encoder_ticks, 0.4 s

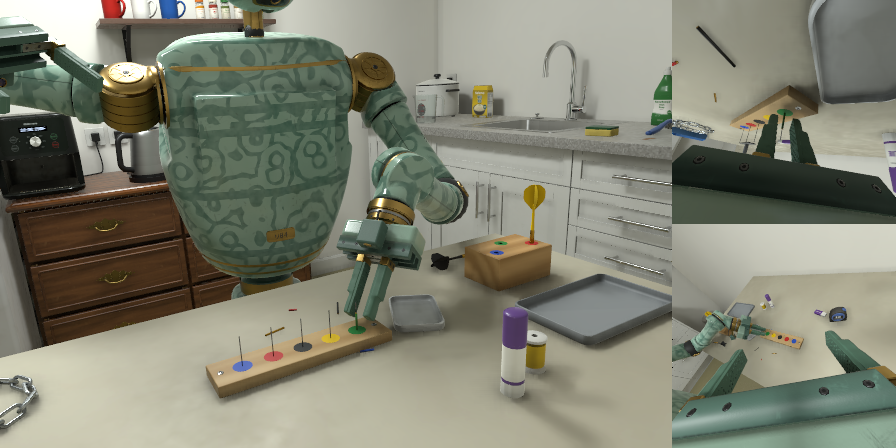R joints 64 107 -34 123 -62 57 -34, 432 -336 346, 60 59 -54, 63 -77 -14, 110. L joints 47 16 -44 102 66 -86 -157, 545 -9 41, 39 -55 -74, 82 58 0, 18. Torso joints 269. Camera 1118 -274 339, -89 37 -27, 39 92 -6
2780,3263,1661,3451,1348,2696,1666,110,2578,2229,1546,3208,2801,1064,257,18,269

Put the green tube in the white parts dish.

2780,3263,1661,3451,1348,2696,1666,110,2574,2226,1544,3198,2793,1076,250,18,269
